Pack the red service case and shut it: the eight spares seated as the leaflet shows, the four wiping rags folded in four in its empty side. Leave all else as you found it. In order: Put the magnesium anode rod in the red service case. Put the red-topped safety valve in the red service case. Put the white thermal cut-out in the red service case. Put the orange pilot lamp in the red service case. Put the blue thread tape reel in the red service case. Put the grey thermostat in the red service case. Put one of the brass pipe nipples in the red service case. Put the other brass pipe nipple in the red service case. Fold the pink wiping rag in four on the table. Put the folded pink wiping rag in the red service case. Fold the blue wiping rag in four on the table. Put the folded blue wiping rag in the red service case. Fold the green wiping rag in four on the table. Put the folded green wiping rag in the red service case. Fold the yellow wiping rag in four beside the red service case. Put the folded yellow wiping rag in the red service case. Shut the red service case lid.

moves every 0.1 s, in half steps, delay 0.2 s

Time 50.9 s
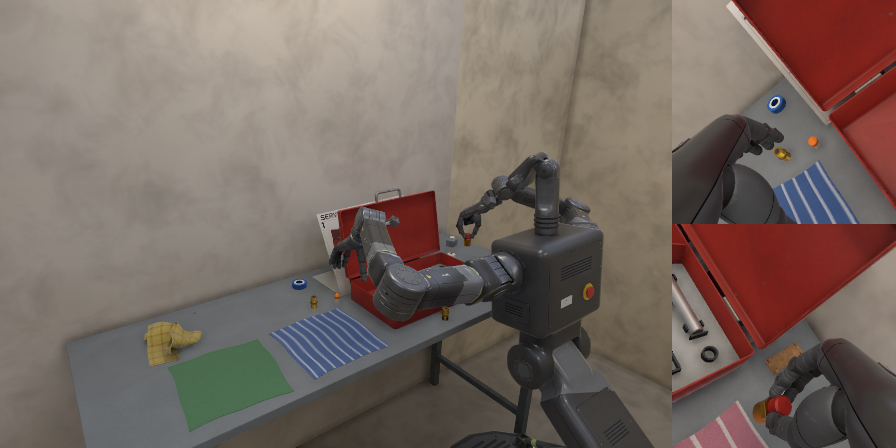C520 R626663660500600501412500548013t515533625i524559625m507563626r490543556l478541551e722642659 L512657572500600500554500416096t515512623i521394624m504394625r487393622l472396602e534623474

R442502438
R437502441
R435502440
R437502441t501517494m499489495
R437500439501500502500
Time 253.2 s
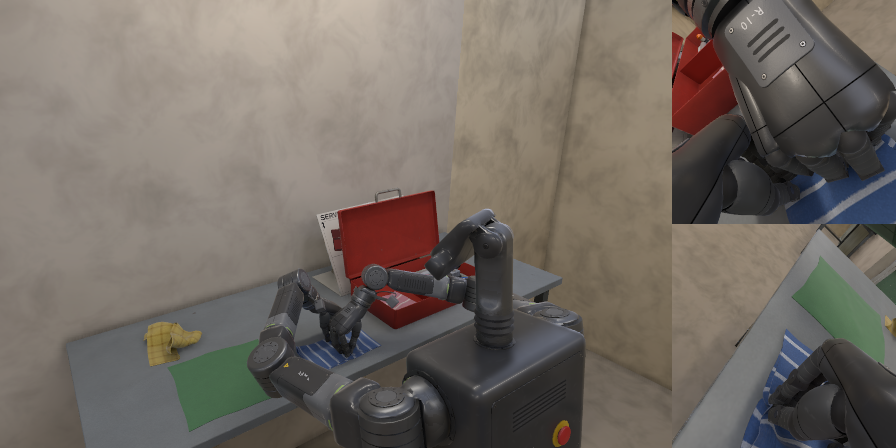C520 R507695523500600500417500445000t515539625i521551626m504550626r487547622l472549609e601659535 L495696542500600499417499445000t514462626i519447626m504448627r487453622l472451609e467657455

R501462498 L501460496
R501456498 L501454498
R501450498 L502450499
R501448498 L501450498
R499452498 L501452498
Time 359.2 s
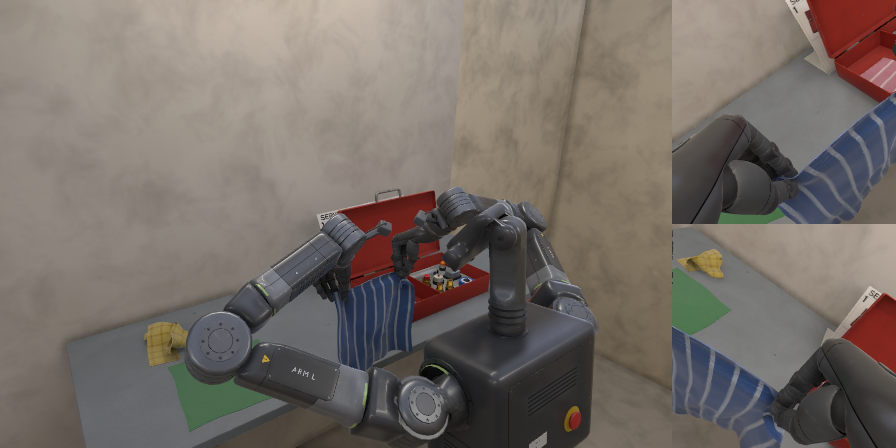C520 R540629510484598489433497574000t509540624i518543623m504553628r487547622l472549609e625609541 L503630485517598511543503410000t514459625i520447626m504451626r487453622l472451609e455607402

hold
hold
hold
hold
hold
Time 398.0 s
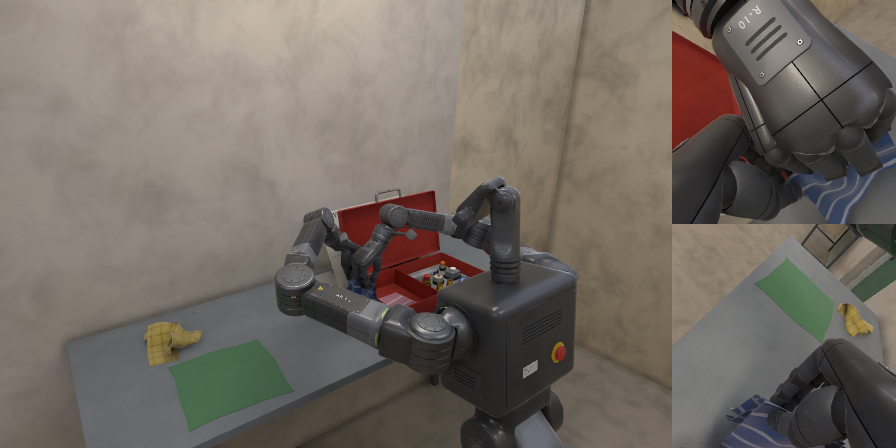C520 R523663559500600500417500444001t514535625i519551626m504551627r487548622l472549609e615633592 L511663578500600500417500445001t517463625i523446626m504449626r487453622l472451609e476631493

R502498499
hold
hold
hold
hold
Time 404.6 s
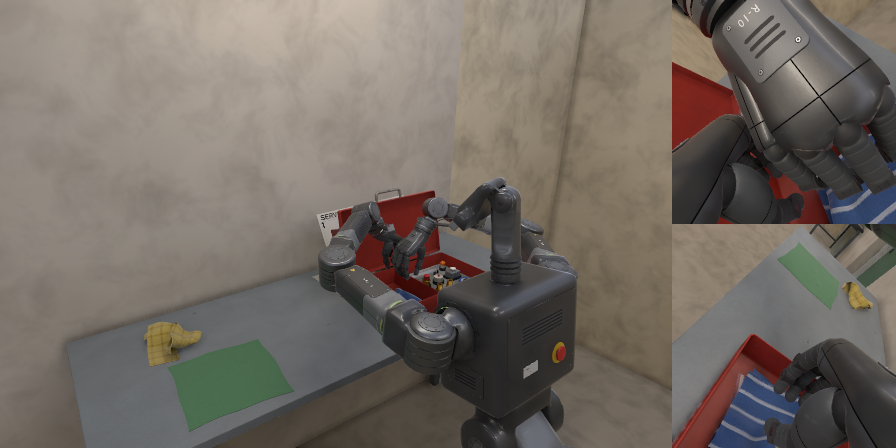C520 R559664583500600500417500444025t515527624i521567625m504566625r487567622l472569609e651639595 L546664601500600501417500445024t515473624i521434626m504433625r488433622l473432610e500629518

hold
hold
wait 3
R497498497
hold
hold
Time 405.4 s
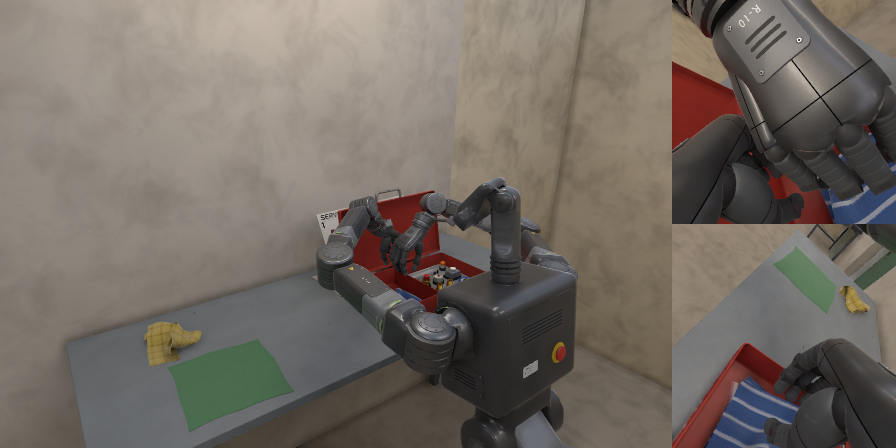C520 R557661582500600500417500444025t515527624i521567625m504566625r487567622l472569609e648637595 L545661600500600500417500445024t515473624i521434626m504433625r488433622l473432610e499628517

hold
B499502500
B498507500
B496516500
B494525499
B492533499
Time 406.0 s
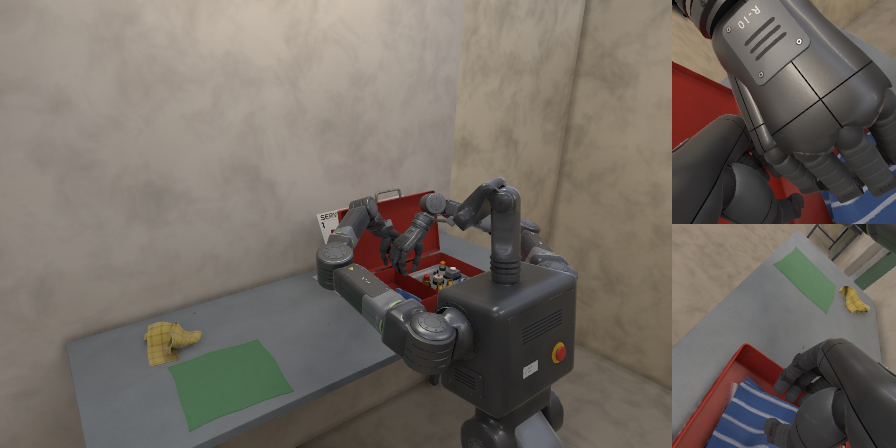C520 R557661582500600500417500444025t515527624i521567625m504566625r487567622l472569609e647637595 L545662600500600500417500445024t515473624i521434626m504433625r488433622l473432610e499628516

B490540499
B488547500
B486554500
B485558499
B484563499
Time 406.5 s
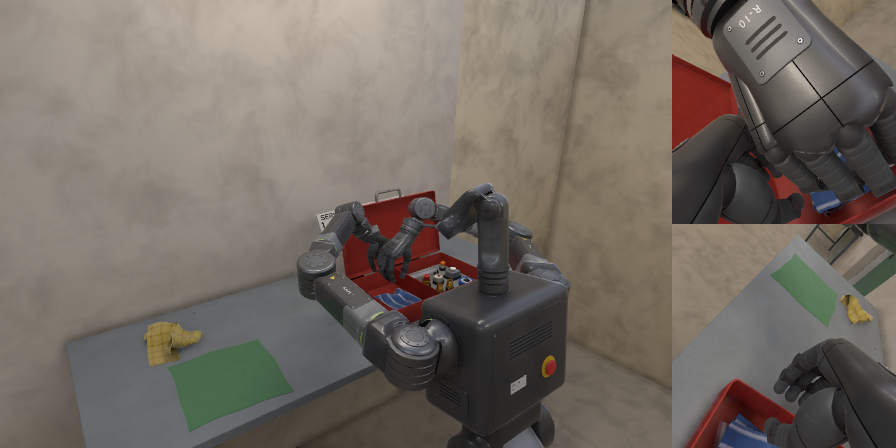C520 R544661568500600500417500445025t515527624i521567625m504566625r487567622l472569609e635637581 L533662586500600500417500445024t515473624i521434626m504433625r488433622l473432610e486628503

B483567499
B482570499
B481571499
B481573499
B482571499
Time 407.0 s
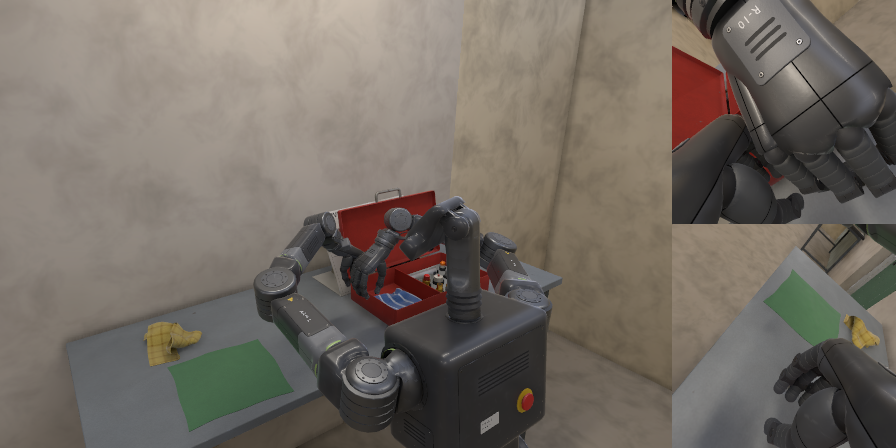C520 R522661542500600500417500445025t515527624i521567625m504566625r487567622l472569609e613637555 L510661561500600500416500445024t515473624i521434626m504433625r488433622l473432610e464628478

B482569499
B483567499
B484564499
B485559500
B486554500
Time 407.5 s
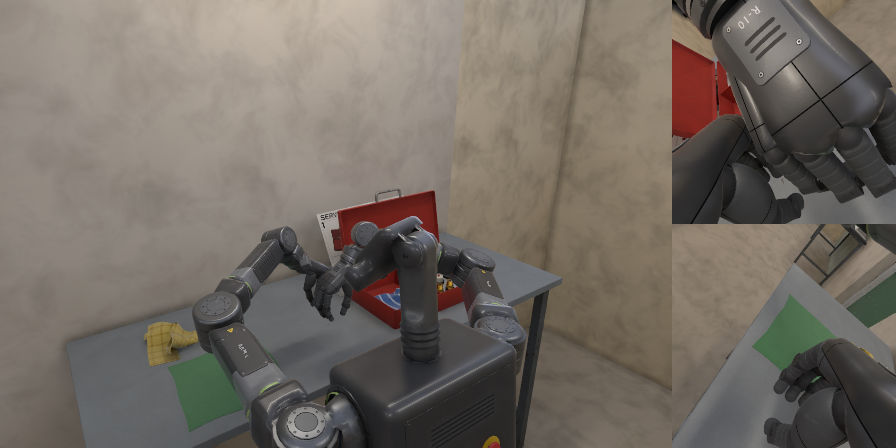C520 R497661514500600500416500445025t515527624i521567625m504566625r487567622l472569609e588637527 L485662533500600500416500446024t515473624i521434626m504433625r488433622l473432610e439628450

B488547499
B490540499
B491533499
B493526500
B495517500
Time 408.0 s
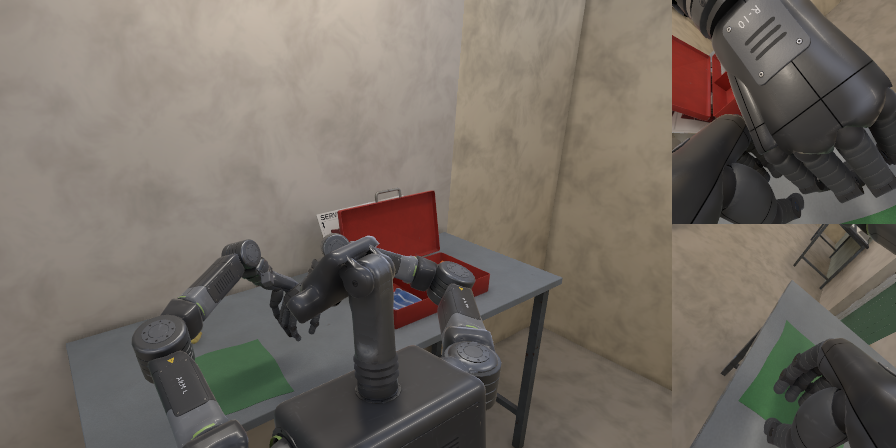C520 R478661493500600500416500445025t515527624i521567625m504566625r487567622l472569609e570637506 L467661512500600501416501446024t515473624i521434626m504433625r488433622l473432610e420628430

B498508500
hold
hold
hold
hold
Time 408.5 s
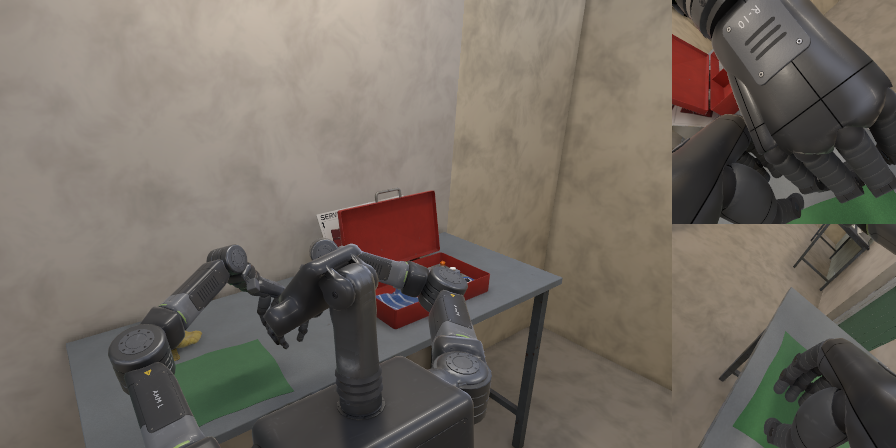C520 R473661487500600500416500445025t515527624i521567625m504566625r487567622l472569609e565637500 L461661506500600501416501446024t515473624i521434626m504433625r488433622l473432610e415628424

hold
hold
hold
hold
R497500505500510500500t500496500i500504500m500505500r500505500l500505500 L480500489500492500500t500504500i500496500m500496500r500496500l500495500
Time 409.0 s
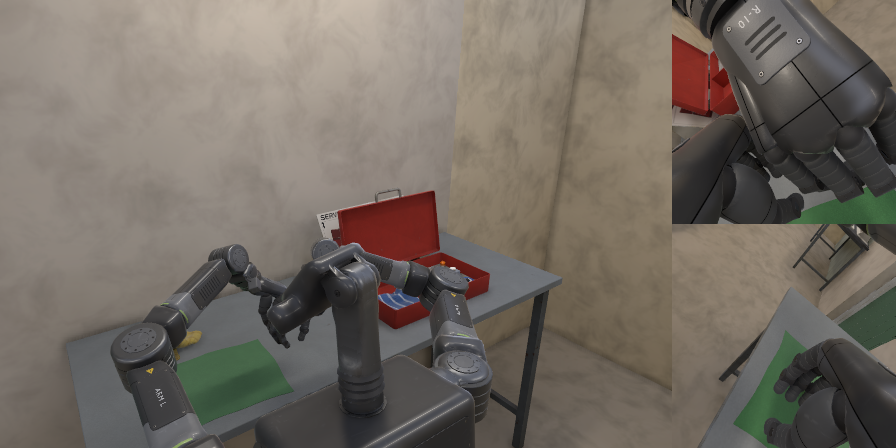C520 R474661488500600500416500445025t515527624i521567625m504566625r487567622l472569609e565637500 L462661506500600500416500446024t515473624i521434626m504433625r488433622l473432610e415628424

R493502512500520500500 L459502481500482500500t500505500i500495500m500495500r500495500
R489504520500530500500i500504500 L436504473500472500500
R486506525502534499500 L426504469500466500500
R488508529502538499500 L418506468500462500500e441494440
R488506529500540500500t500499501 L418506468500464500500e447492440
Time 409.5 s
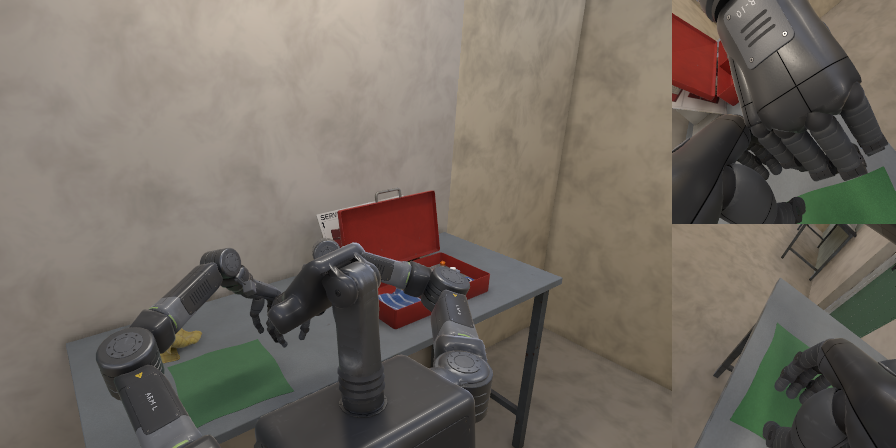C520 R473662490500600499410500455033t515523624i521571625m504571625r487571622l472573609e566637500 L455662504500600500422500437033t515477624i521429626m504429625r488428622l472427610e409628419

R488506529501542502500 L417506466500464500500e451492439
R488506529502540501500 L419506465500464500500e455496440
R488506529502540499500 L420506467500462500500e463494446
R486508529500540500500 L422508469500462500500e468494447
R485510527500540500500 L432510474500464500500
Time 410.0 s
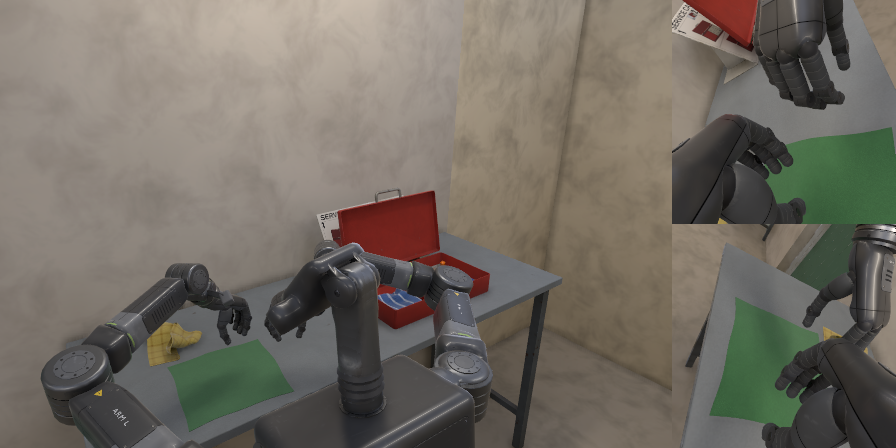C520 R469664498500600500401500488035t515522625i521571625m504571625r487572622l472574609e568636500 L435664496500600500446500416034t515477624i521429626m504428625r488428622l472427610e395626404

R484518523500540500500 L443520477500464500500
R481520522502540501500 L456522486500464500500
R480526518502540501500 L465526487500462500500
R480530516502540499500 L472528489500462500500
R480528516500540500500e474498503 L472528491500464500500
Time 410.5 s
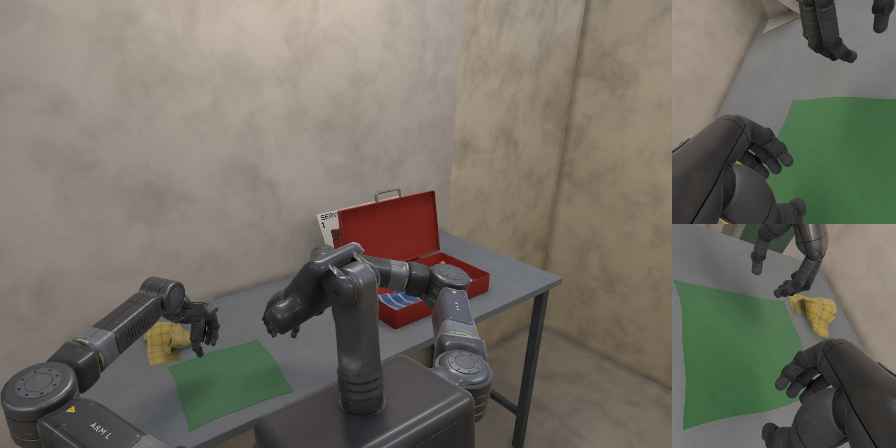C520 R465668505500600500403500523035t515522625i521572625m504571625r487572622l472574609e566635500 L419668490500600500475500403034t515477624i521429626m504428625r488428622l472427610e389626392

R478528519500540500500 L471528492500464500500e498492492
R478528519500540500500 L471528492500464500500e498494494
R478528517500538500500 L472526491501462502500
R480528516502540499500 L474530489500462500500
R480528516502540501500 L472530491500464500500
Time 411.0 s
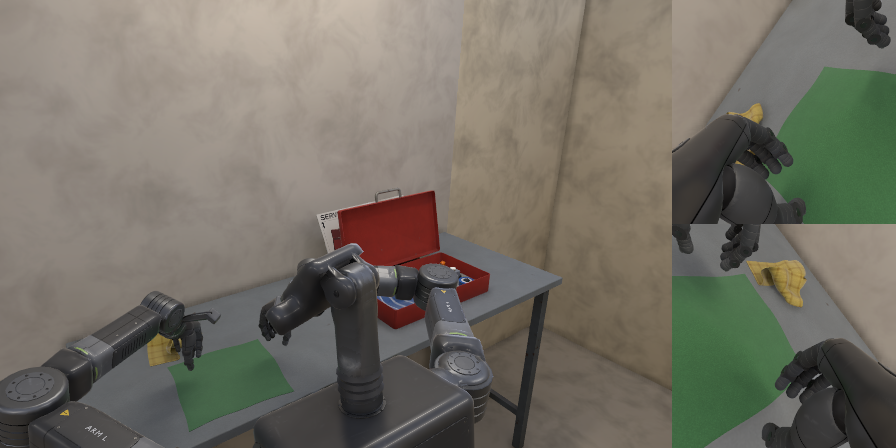C520 R460675510500600500414500551035t515522625i521572625m504571625r487572622l472574609e559635500 L412675489501600500504500400034t515477624i521429626m504428625r488428622l472427610e387625389

R480528516502538501500 L472528491498464501500
R486522515500532500500 L477522492498470501500
R490514509500522500500 L486514494500480500500
R495506504500512500500 L494506495501490502500
R500502500
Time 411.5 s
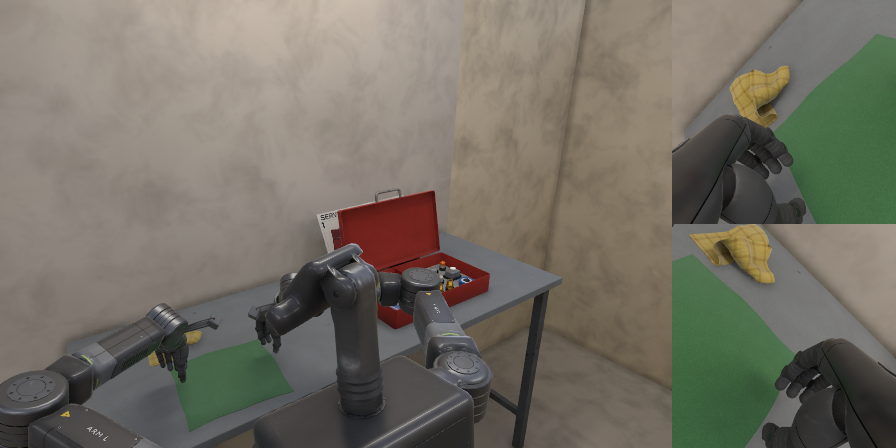C520 R455683514500600500437500578035t515522625i521572625m504571625r487572622l472574609e550637501 L404683487500600500537500407034t515477624i521429626m504428625r488428622l472427610e387626389

hold
L502498499500500500500
hold
hold
hold
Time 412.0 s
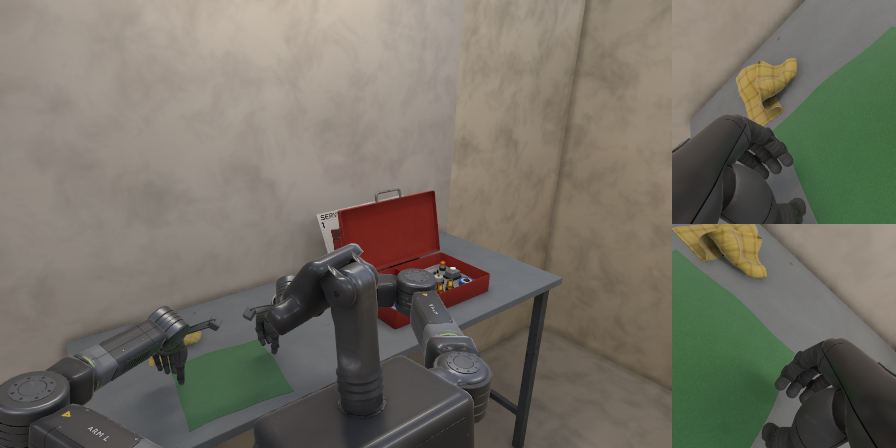C520 R454684515500600500442500581035t515522625i521572625m504571625r487572622l472574609e548638501 L403684486500600500541500409034t515477624i521429626m504428625r488428622l472427610e387626389

R502498499 L502498499
hold
hold
R502496499 L502498499
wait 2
R501506498 L504506499
R501516498 L508514498
R499526498 L510526499499500498500
R499530498e496510499 L510530499
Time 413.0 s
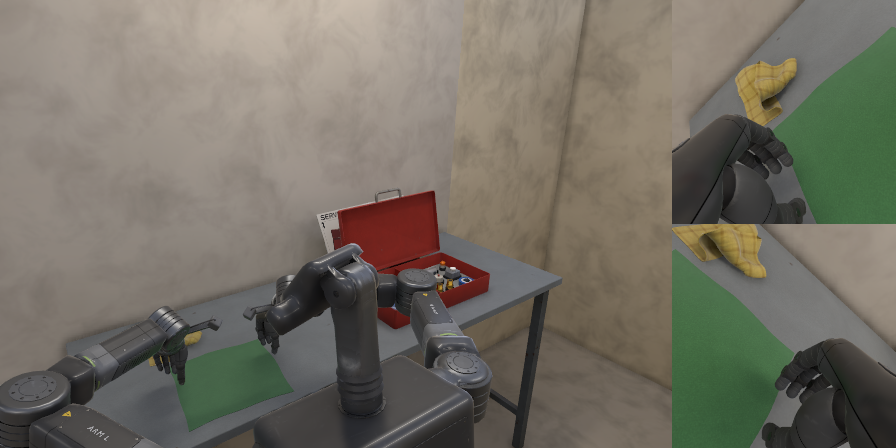C520 R454684515500600500442500581035t515522625i521572625m504571625r487572622l472574609e548638501 L403684487500600500541500409034t515477624i521429626m504428625r488428622l472427610e387627390

R498534499e496510499 L506534500
R499532498 L506532498
R501528498 L504526499
R501518498 L502516499
L501508498
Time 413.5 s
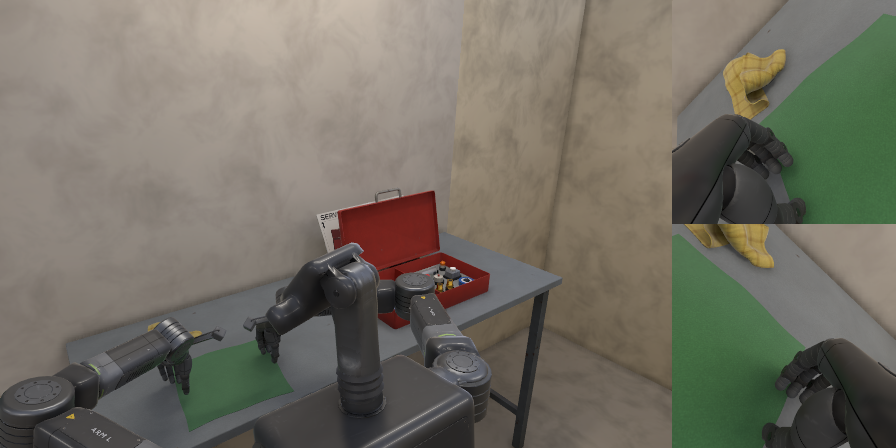C520 R454692515500600500442500581035t515522625i521572625m504571625r487572622l472574609e548641500 L405693487501600500541499409034t515477624i521429626m504428625r488428622l472427610e387630391

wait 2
R501498498
hold
L500498500
R501502498 L500502500
R502504499 L502504499
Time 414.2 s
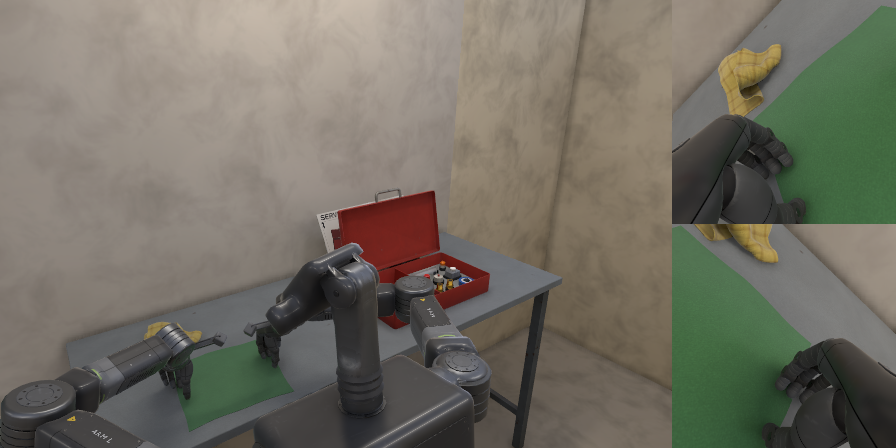C520 R454695515500600500442500581035t515522625i521572625m504571625r487572622l472574609e548642500 L405695487501600500541499409034t515477624i521429626m504428625r488428622l472427610e387632391

R502506499 L501504498
R502504499 L501504498
R501504498 L501506498
R501504498
hold
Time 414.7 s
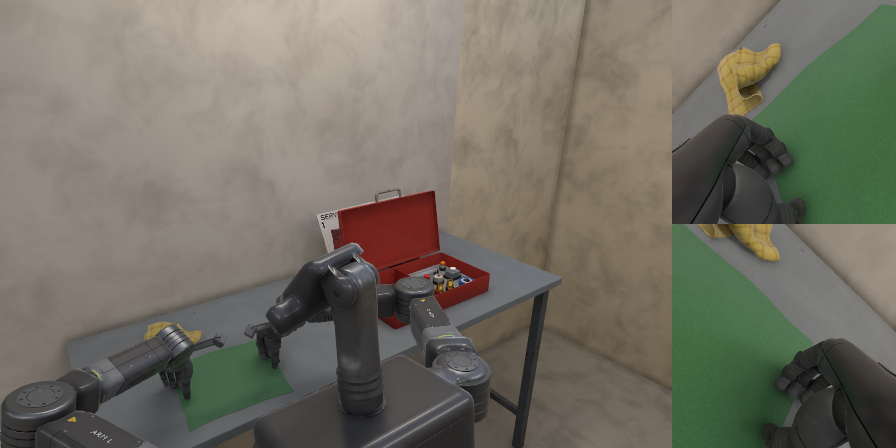C520 R454696515500600500442500581035t515522625i521572625m504571625r487572622l472574609e548643500 L405696487501600500541500409034t515477624i521429626m504429625r488428622l472427610e387632391

hold
Rt500506500i500496500m500495500r500495500l500495500 Lt500496500i500505500m500505500r500506500l500504500
hold
Ri500496500m500495500r500495500l500495500 L501506498t500496500i500505500m500505500r500506500l500504500
Rt501506500i500495500m500495500r500495500l500495500 Lt500497500i500505500m500505500r500506500l500505500
Rt501505500m500495500r500495500l500495500 Lt500497500i500505500m500505500r500506500l500505500
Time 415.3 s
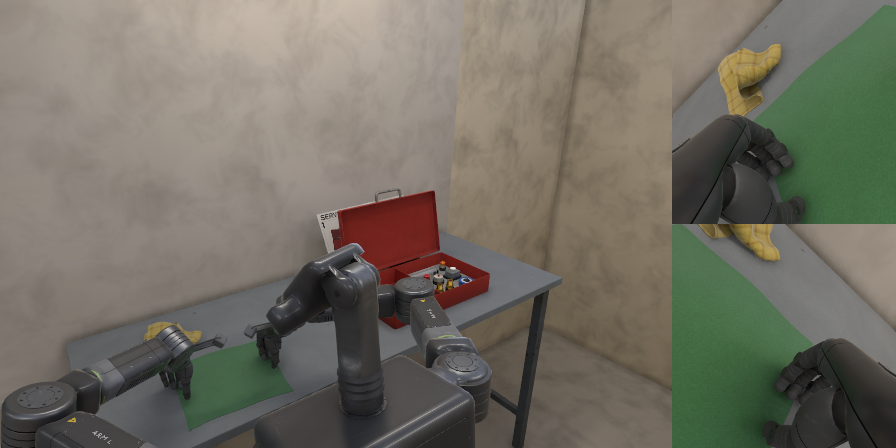C520 R454696515500600500442500581028t514525625i521569625m504568625r487568622l472570609e548643500 L405696487500600501541500409028t515475624i521432625m504432625r488432622l472430610e387633391

Rt501505500i500495500m500495500r500495500l500495500 Lt500497500i500505500m500505500r500506500l500506500
Rt500505500i500495500m500495500r500495500l500494500 Lt500496500i500505500m500505500r500506500l500506500
Rt500505500i500495500m500495500r500495500l500495500 Lt500496500i500505500m500505500r500506500l500506500
Rt500505500i500495500m500495500r500495500l501494500 Lt500496500i500505500m500505500r500506500l500506499
Rt500506500i500495500m500495500r500495500l501494500 Lt500496500i500505500m500505500r500506499l500506499
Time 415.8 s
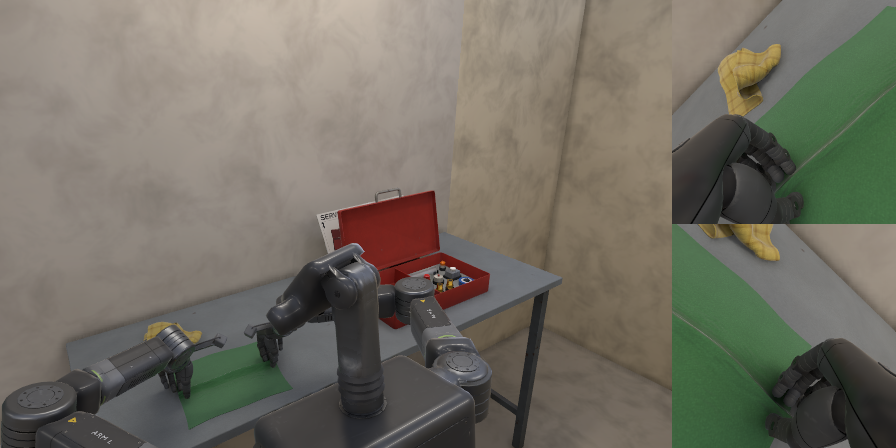C520 R454696515500600500442500581014t515532625i521562625m504561625r487561622l472562609e548643500 L405696487501600500541500409016t515471624i521440625m504440625r488441622l472438610e387633391

Rt500506500i500495500m500495500r500494500l500494500 Lt500496500i500505500m500504500r500506499l500506500
Rt500506500i500495500m500495500r500494500l500495500 L501504498t500496500i500505500m500504500r500506500l501505500
Rt500507500i500495500m500495500r500494500l500494500 Lt500495500i500505500m500504500l501505500
R502506499t500507499i500494499m500494499r500495500 Lt500494500i500505499m500505500l500504500
R502506499t501502499i500493499m500493499 Lt500493500i500505499m500505500l500503500
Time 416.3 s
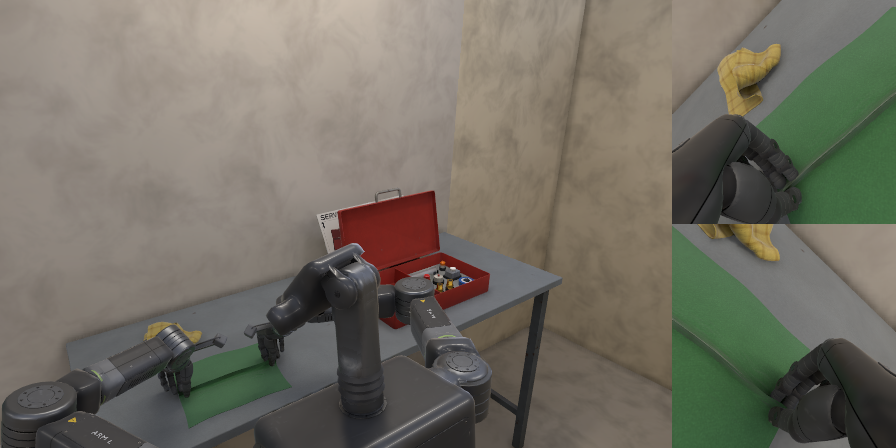C520 R454696515500600500442500581001t515539625i521555626m504554626r487553622l472554609e548643500 L405696487501600500541500409005t515467624i521447625m504446625r488450621l472446609e387632391

R502506499t501509497i499495498m500497498 Lm500504500
Rt502518494i499491497m501495497 Lt501489497i499507498m500502499
Rt503527490i499489495m501494496 Lt502480493i498511496m500505498
R504504499t503529489i499488494m501493496 Lt503473489i498515493m501506496
Ri498487494
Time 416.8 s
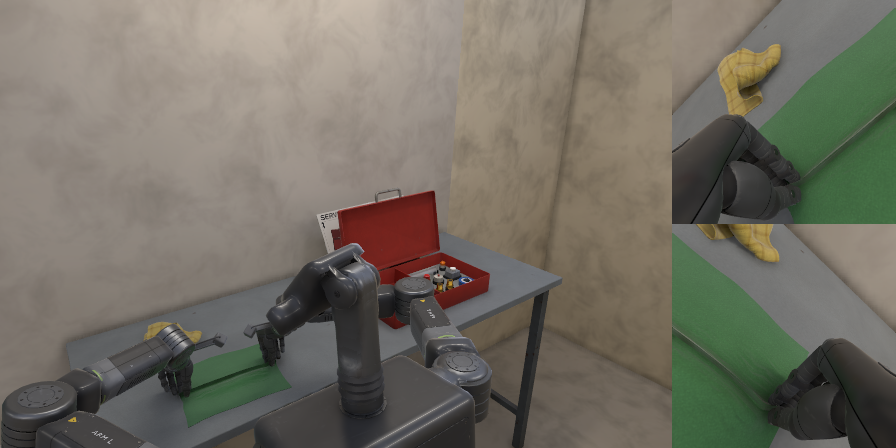C520 R453696515500600500442500581000t514538626i521551626m504551626r487547622l472549609e547643500 L405696487501600500541500409000t515464626i521450626m504452626r488453622l472451609e387632391

hold
hold
hold
R502492499 L499492496498498501500
R502478499 L499480496
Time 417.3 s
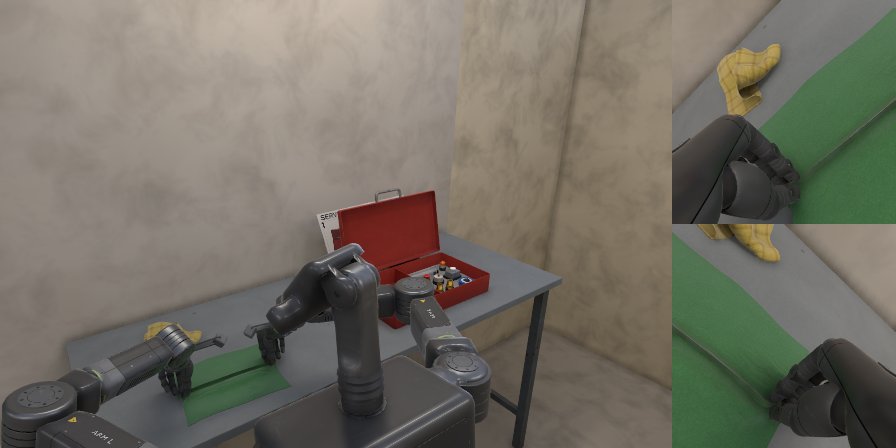C520 R453696515500600500442500581000t514541625i521554626m504552626r487547622l472549609e548643500 L405696487501600500541500409000t515462625i521449626m505451625r488453622l472451609e387632392

R502460499 L499462496
R502448499 L501448496
R502442499500498500500 L502442493499498502500
R502444499 L502444493
R501446502500496500500 L503446495500498500500
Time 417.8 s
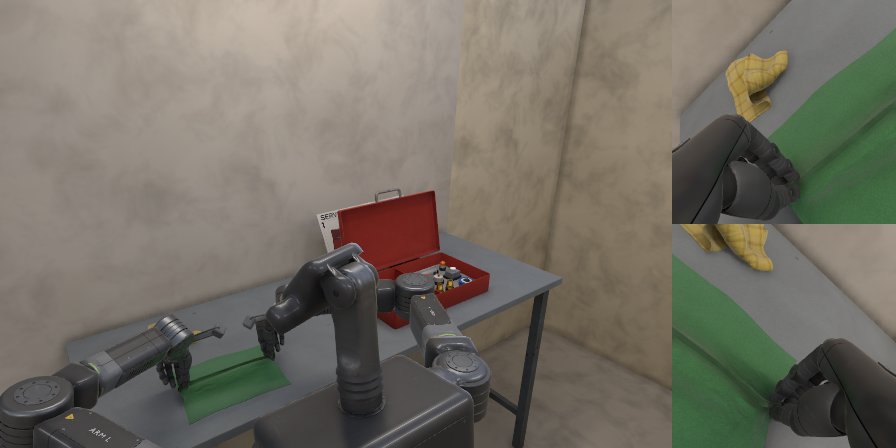C520 R453688515500600500442500581000t514542625i521554626m504552626r487547622l472549609e548641501 L405689487501600499542499409000t515462625i521449626m505451625r488453622l472451609e387630391

R501446502 L501448496500496500500e502474493
R502446501500496500500e499470498 L502448493500496500500e505470496
R502446499500496500500 L503448495
R502456501 L503454495500498500500
R502470499500498500500 L503470495500498500500
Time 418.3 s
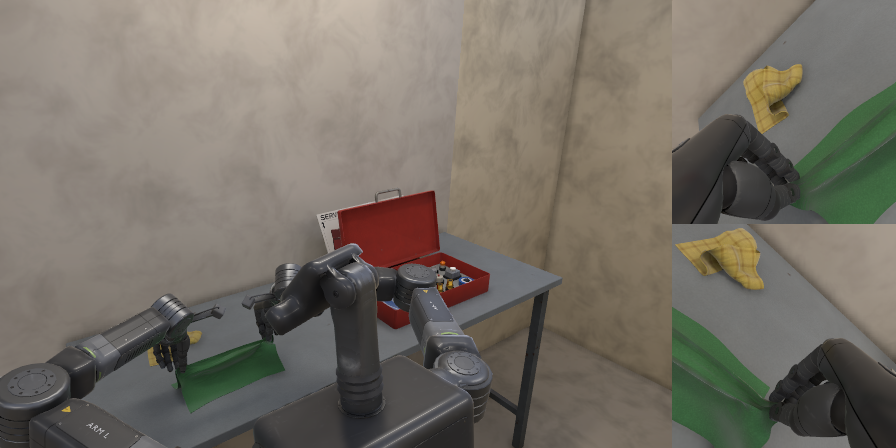C520 R453675516500600500439500579000t514542625i521554626m504552626r487547622l472549609e548635500 L406676486500600499544499410000t515462625i521449626m505451625r488453622l472451609e388623390

R502484501 L501484498
R502492499
R502498499
hold
hold
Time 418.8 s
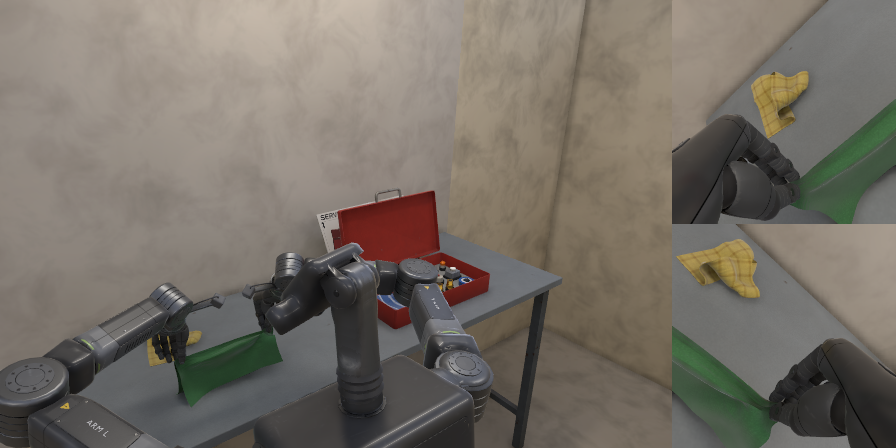C520 R453670516500600500438500579000t514542625i521554626m504552626r487547622l472549609e548631500 L406671485500600499545499411000t515462625i521449626m505451625r488453622l472451609e388620389

R507486494502498499500 L506488492
R511474486502494499500 L512476484
R519466474500494500500 L521466471502498501500
R525470466500494500500 L527468463
R531480456 L531476456
R534490453 L532488451e495490476
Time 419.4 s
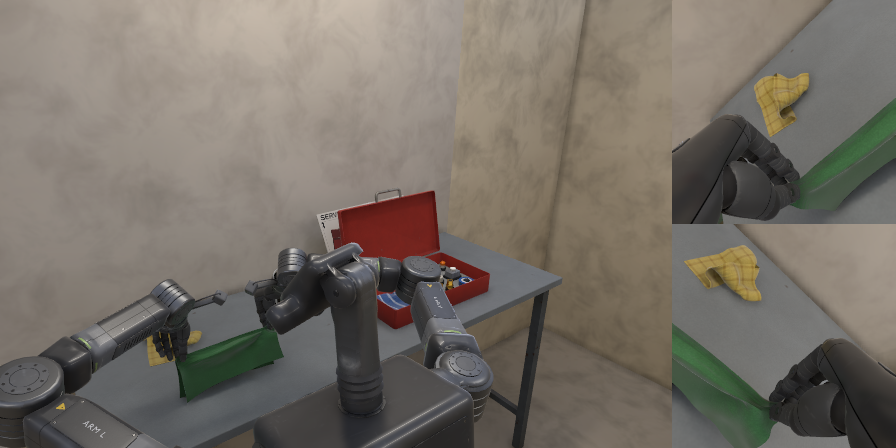C520 R455666513500600500436500577000t514542625i521554626m504552626r487547622l472549609e549630500 L408667483500600499545500411000t515462625i521449626m505451625r488453622l472451609e388619387

R535498448498500499500e525492499 L535496448e496486472
R537498448 L535498448498500499500
R537498448 L537498448
R537500448 L537500448
R535500448 L536500446
